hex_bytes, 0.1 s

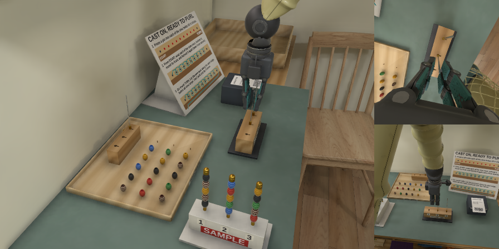R 188 492 832, 0 100 0, 95 0 -33, 18. Base. Camera 1443, 0 57 82, 100 0 0

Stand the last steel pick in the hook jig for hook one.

7F17FA6F6800800800D6D800800800
